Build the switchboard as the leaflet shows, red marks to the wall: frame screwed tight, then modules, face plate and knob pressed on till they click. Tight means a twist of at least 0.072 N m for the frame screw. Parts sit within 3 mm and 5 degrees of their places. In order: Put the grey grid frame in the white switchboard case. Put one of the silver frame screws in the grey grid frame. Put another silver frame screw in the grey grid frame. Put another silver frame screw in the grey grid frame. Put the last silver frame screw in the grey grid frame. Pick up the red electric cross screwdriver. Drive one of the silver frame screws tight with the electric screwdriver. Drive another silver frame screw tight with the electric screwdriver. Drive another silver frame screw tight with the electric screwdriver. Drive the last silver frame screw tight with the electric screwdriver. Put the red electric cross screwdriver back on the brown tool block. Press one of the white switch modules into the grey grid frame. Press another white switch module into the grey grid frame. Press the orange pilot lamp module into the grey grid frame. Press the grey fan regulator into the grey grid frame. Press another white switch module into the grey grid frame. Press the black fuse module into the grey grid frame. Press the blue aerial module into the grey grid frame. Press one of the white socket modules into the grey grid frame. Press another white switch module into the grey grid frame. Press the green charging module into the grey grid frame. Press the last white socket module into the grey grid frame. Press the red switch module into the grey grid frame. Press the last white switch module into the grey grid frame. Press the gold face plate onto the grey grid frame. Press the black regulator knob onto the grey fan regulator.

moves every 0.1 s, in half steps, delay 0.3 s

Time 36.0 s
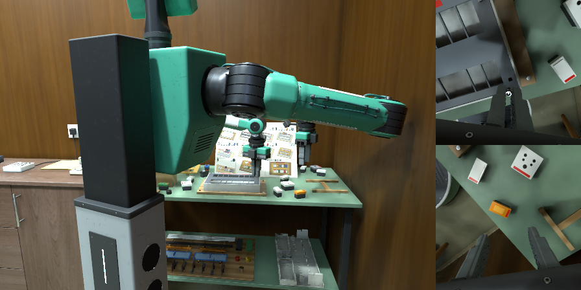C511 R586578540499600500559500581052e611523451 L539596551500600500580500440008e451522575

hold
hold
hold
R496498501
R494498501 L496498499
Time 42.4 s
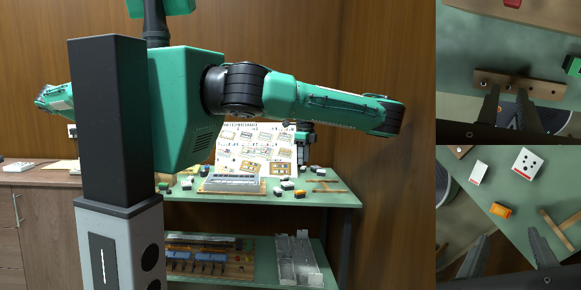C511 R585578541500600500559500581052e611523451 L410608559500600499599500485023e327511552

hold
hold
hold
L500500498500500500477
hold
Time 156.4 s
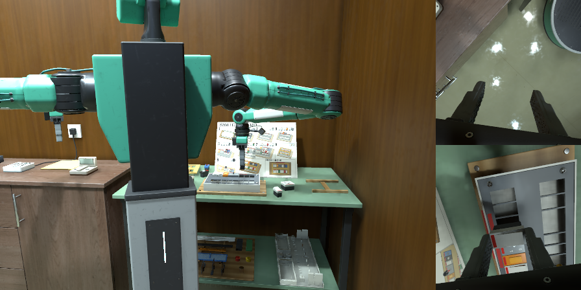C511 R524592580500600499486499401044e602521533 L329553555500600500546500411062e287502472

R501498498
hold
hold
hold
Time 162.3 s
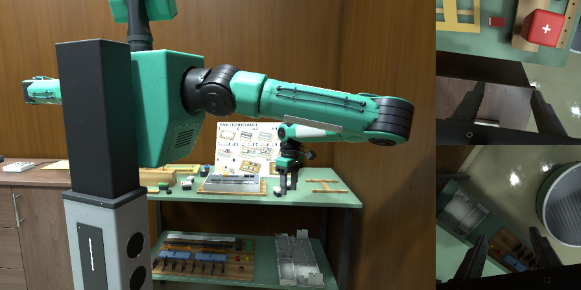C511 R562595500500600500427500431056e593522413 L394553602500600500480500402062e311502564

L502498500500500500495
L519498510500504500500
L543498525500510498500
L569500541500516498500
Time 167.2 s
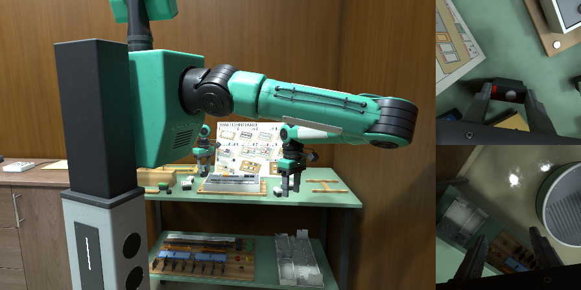C511 R562595498500600500426500432056e593521412 L479608615500600500428500431044e390528599

L512418489500496498500
L533416476500486500500
L561440455500476500500
L586466436500468500500
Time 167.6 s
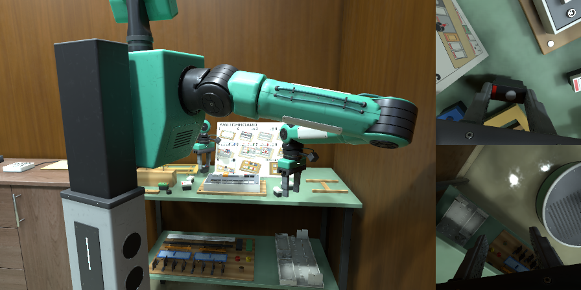C511 R562595498500600500426500432056e593521412 L480597614500600500428500430044e390522600

L594486430500466500500e592502490
L596496430500464500500e599502484
L596496428500464500500
L593498426500464498500
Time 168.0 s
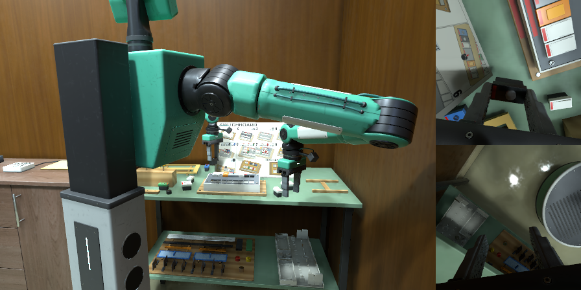C511 R562595498500600500426500432056e593522412 L496589603500600500444500417044e403521600

L592498429501464498500
L591498433501466498500
L584498437500468500500e591504460
L563508452500476500500
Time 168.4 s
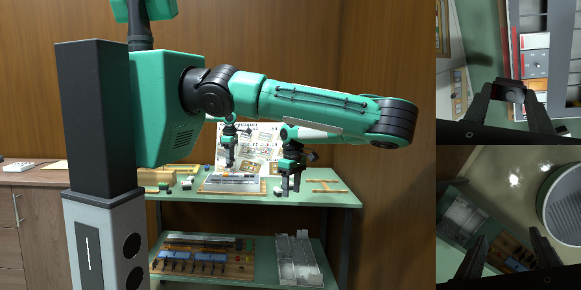C511 R562595498500600500426500432056e593522412 L516589588500600500468500405044e423523594

L535520473501486498500
L512522489
L499512496
L498502499500500500500
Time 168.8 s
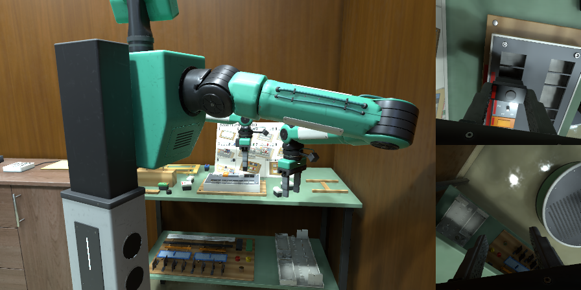C511 R563595498499600500426500432056e593522412 L530591578500600500485500401044e437524587

hold
hold
L498504500
L496510501
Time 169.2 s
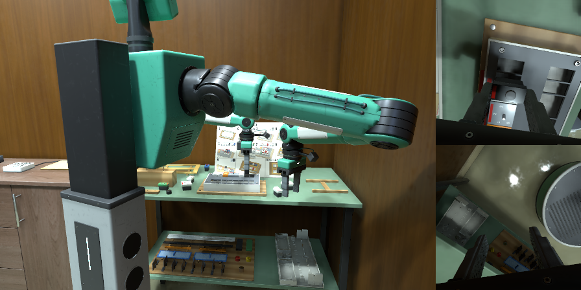C511 R562595498500600500426500432056e593522412 L530593577500600500486500401044e438526587

L496518501
L498522499
L498524499
L498524499
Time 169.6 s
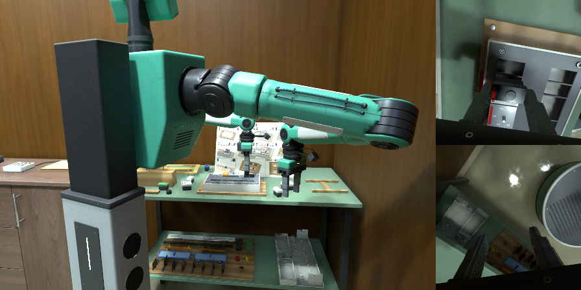C511 R562595498500600500426500432056e593522412 L530595578500600500486500401044e438527586

L500528500
L500532500
L498528499
L498522499
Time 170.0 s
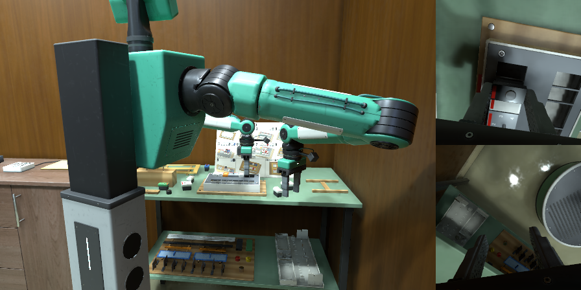C511 R562595498500600500426500432056e593522412 L530600578500600500486500401044e438530585

L498510499
L498500499
L498498499
hold
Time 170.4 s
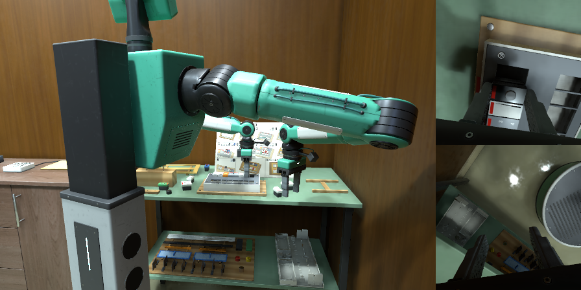C511 R562595498500600500426500432056e593522412 L530602578500600500486500401044e439531585

hold
hold
L498498499500500500512
hold
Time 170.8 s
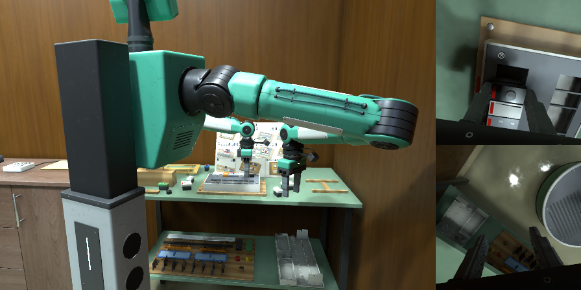C511 R562595498500600500426500432056e593522412 L530602578500600500486500401044e438531585

hold
hold
L498494500
L496478501
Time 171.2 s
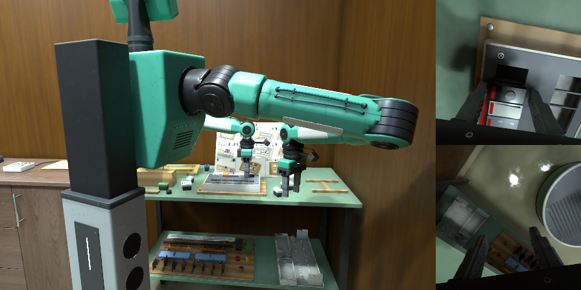C511 R562595498500600500426500432056e593522412 L530602578500600500486500401056e438531585

L488460501e490478511
L454460507e459476528
L417474514e423486541
L388490521e398496545
L378494525e387496542
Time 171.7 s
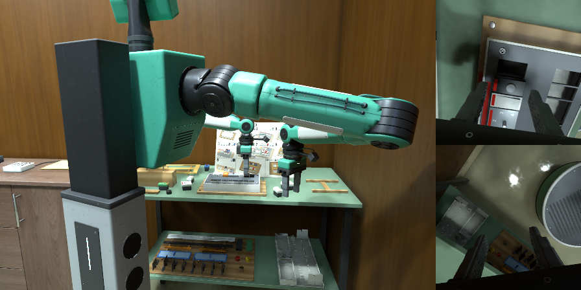C511 R562595498499600500426500432056e593522412 L527596578500600501486501401056e434527588

L378498531e389492535
L380500541498500500500e387492527
L388498556e392490520
L397498570
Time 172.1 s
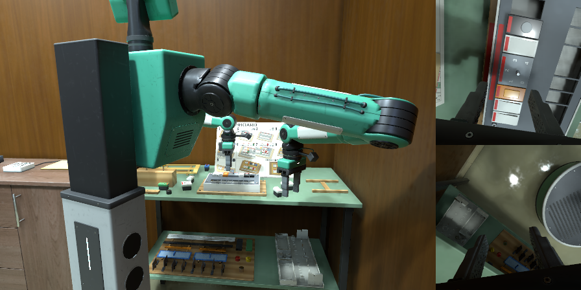C511 R562595498500600500426500432056e593522412 L503594584500600501486501401056e412525597

L416498588500498500500
L438500603
L466500615
L488500620
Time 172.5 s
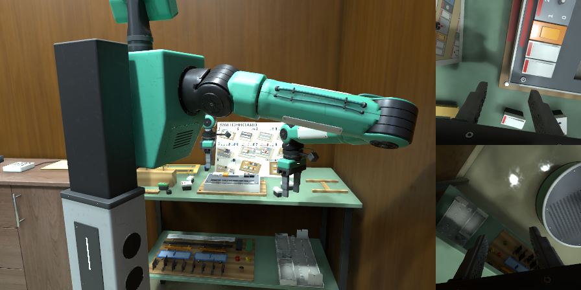C511 R562595498500600500426500432056e593522412 L483594598501600500486500401056e391523600

L503498623e535492502
L509498621e549494500
L510502611e559500498
L508512595502498500500e563510495
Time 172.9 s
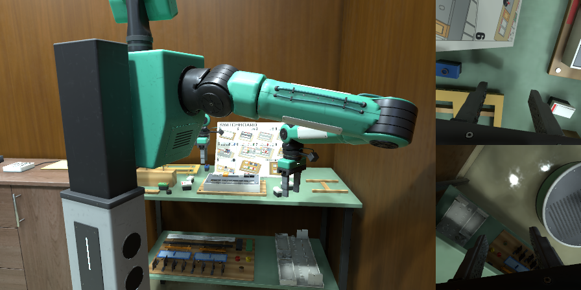C511 R562595498500600500426500432056e593521412 L479595623500600499486499401056e390522600

L504524561e546510493
L501532529e529516493
L499522506e518514496
hold
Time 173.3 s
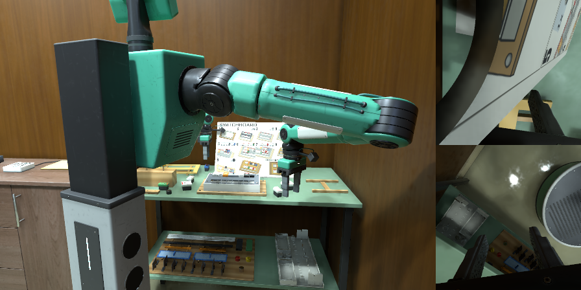C511 R562595498500600500426500432056e593521412 L481597643501600499487499401056e400523600

hold
hold
L495516497
L495532495
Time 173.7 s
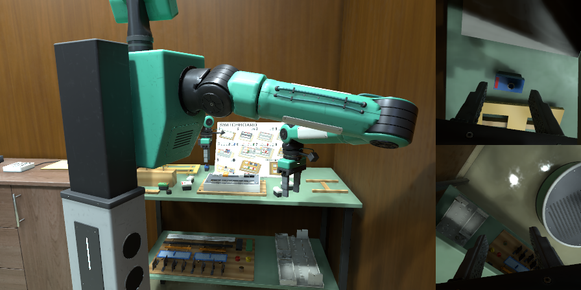C511 R562595498500600500426500432056e593521412 L482600644500600500487500401056e402524599

L495538495500500502500
L498530499
L500516498
hold
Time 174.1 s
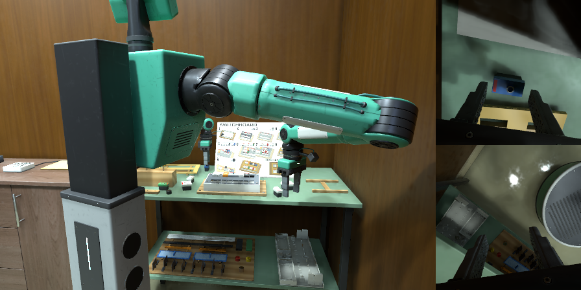C511 R562595498500600500426500432056e593521412 L481606643500600500487500401056e402527598

hold
hold
L498500499500500498472
hold
L496498499500500500500
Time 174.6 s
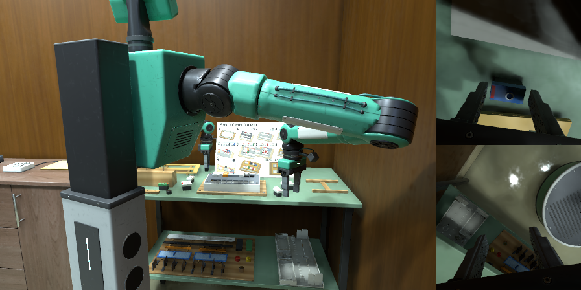C511 R562595498500600500426500432056e593521412 L481608643500600500487500401056e403529598

hold
L498496499
L498478500
L500454498
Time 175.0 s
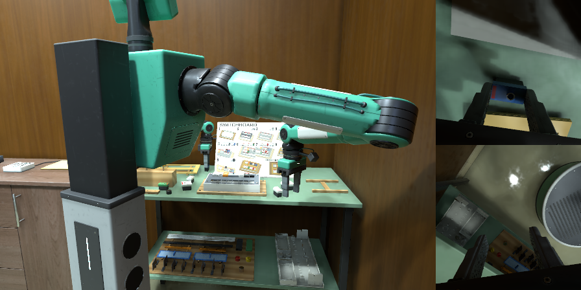C511 R562595498500600500426500432056e593521412 L481608643500600500487500401044e403529598

L499426488
L497414470e474456512
L497426435
L497454402
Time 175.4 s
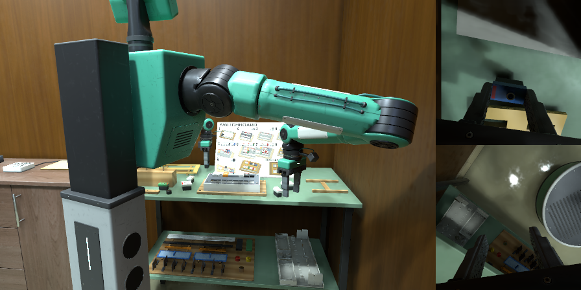C511 R562595498500600500426500432056e593521412 L481600642500600500487500401044e401525599

L498480381
L502492378e473498500
L509500376
L520500378
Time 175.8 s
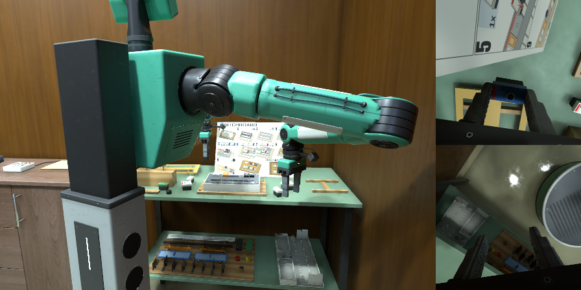C511 R562595498500600500426500432056e593521412 L481589625500600501487501401044e392520601

L537500380498502500500
L552500389
L572500405e578510492
L588498421e598504487
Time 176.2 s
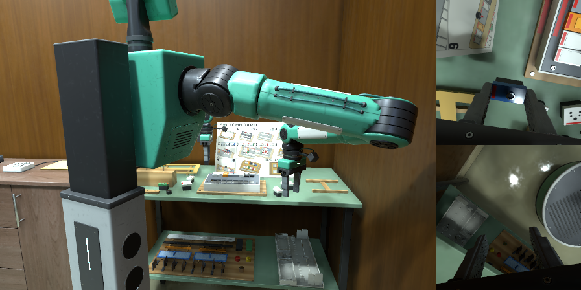C511 R562595498500600500426500432056e593522412 L485589600500600501487501401044e393521601

L604498444
L612498463
L615498474
L614498479
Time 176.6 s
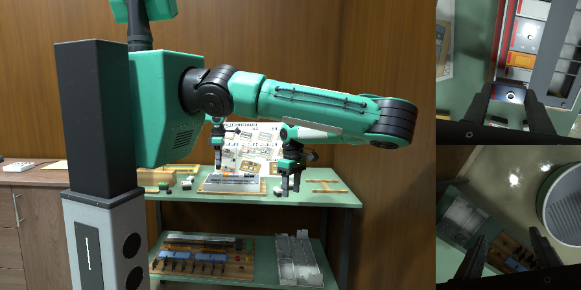C511 R562595498500600500426500432056e593522412 L503589583499600500486500401044e412522598

L609498482e607498450
L597500483e595496449
L563512489501502498500
L528524495
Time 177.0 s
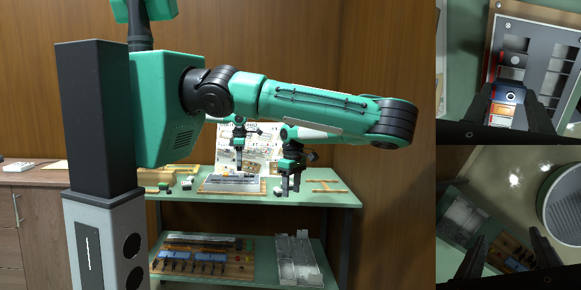C511 R562595498500600500426500432056e593522412 L527589578499600500487499401044e435523588

L505520503
hold
hold
hold
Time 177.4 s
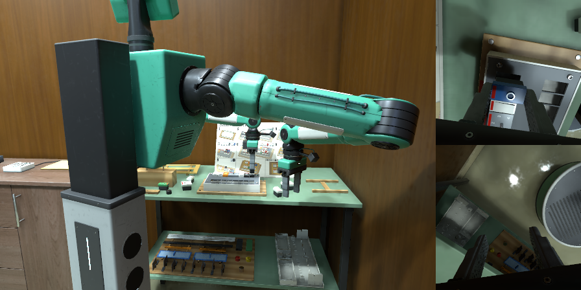C511 R562595498500600500426500432056e593522412 L536593577500600500486500401044e444525583

L498504499
L498510500
L498518500
L498520500
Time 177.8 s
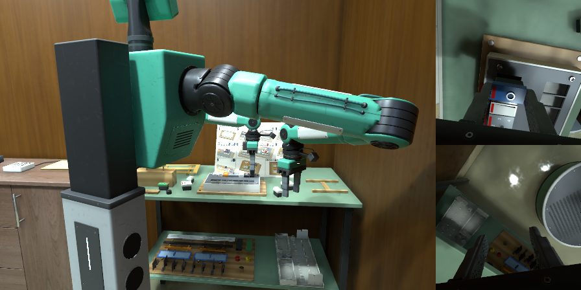C511 R562595498500600500426500432056e593522412 L536594577500600500486500401044e444525583

L498524499
L498524499
L498532499
L498534500
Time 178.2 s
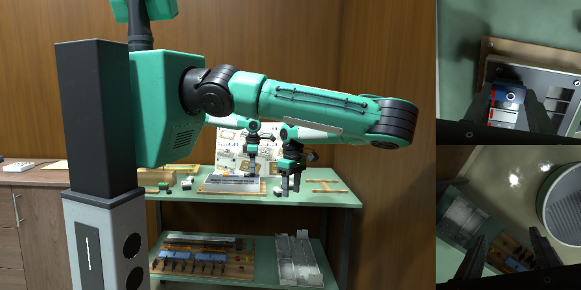C511 R562595498500600500426500432056e593522412 L536597577500600500486500401044e444527582

L498528499
L498520499
L498510499
L498502499
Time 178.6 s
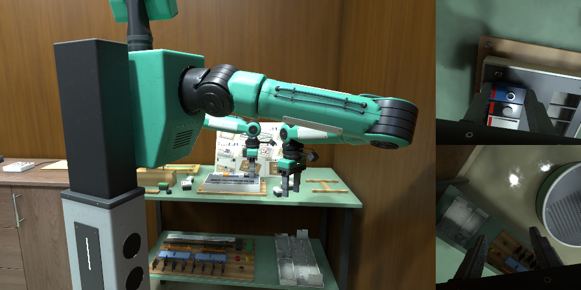C511 R562595498500600500426500432056e593522412 L536602577500600500486500401044e445530581

L498500499
hold
L500498498
hold
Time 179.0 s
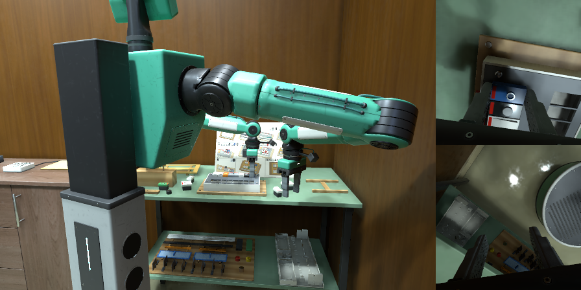C511 R562595498499600500426500432056e593522412 L536602577500600500486500401044e444530581

L500498498500500498512
hold
hold
hold
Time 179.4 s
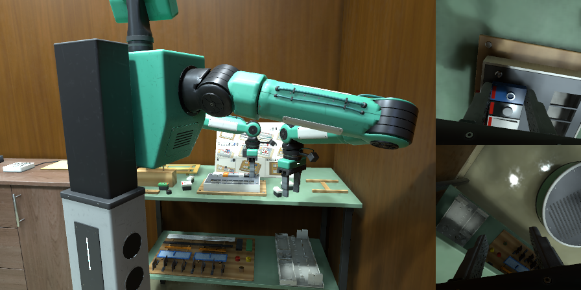C511 R562595498500600500426500432056e593522412 L536602577500600500486500401045e444530581

R499498502500498500500 L496494499
R501498520500490500500 L494478499
R505498546500480498500 L486458501e491474514
R512498575500466498500 L457452508
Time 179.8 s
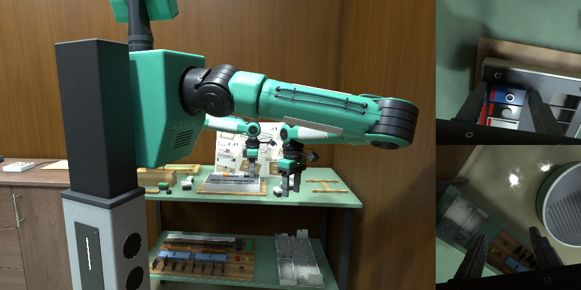C511 R562595498499600500427500432056e593522412 L537602577500600500486500401056e444530581

R516498599500454500500 L421456515
R517498613502448500500 L394466521
R517498621502446500500 L382468524e395480552
R519498623501444498500e493540617 L378470521
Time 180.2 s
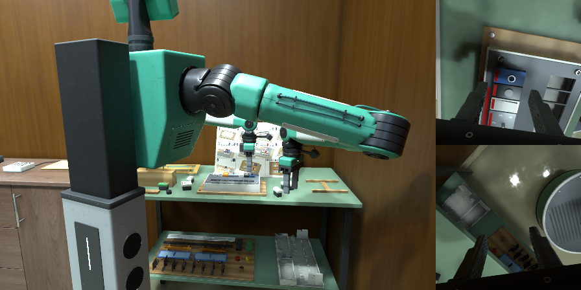C511 R565595512499600500444499417056e593533424 L528593578501600500486500401056e435525588

R519498623501444498500 L378472521
R521496621501444498500 L378472521
R518498619500444500500 L376472522499500502500
R518504611500448500500 L376472522
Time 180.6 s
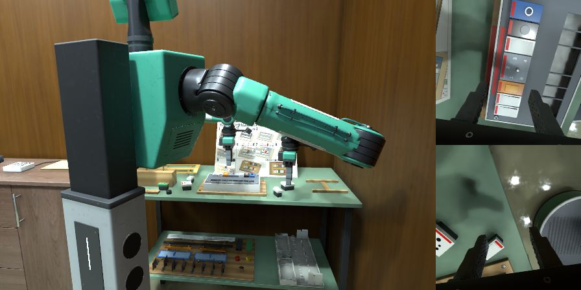C511 R570595538500600500480500402056e592542447 L504587583501600501486501401056e412521598

R515512595502458500500 L379472521
R511524561501472498500 L385472519e391478499
R504530526501486498500 L397476518e404476494
R501520506 L421480513
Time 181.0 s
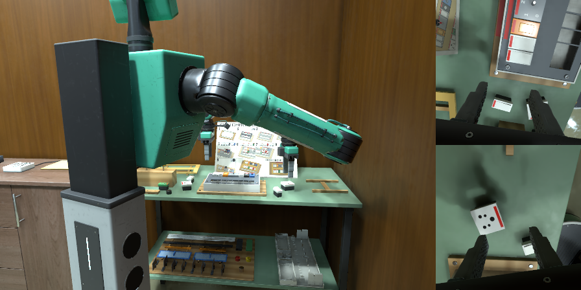C511 R574597561499600499517499401056e587545469 L479582588501600500486501401056e387518601

R500508500 L446486507
L474492502
L490498502
hold
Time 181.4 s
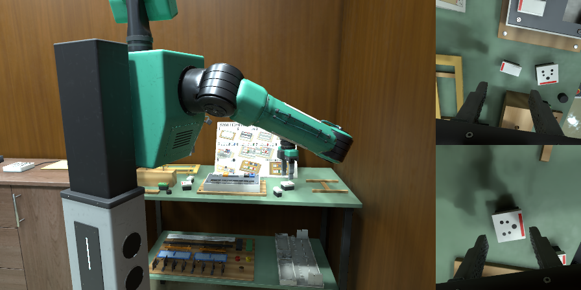C511 R574601565500600500523500403056e586546472 L462578592500600500486500401056e370514600

hold
R499498496
hold
R499498496
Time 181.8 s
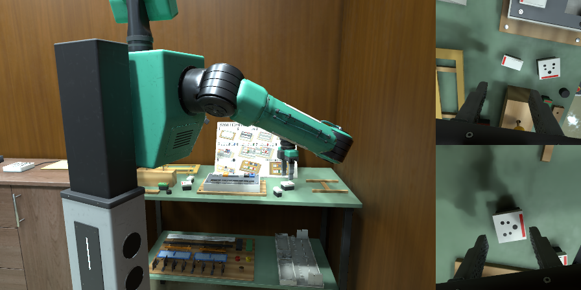C511 R574601565500600500523500403056e586546472 L461578592500600500486500401056e369514600

R499498496
hold
hold
R500498498
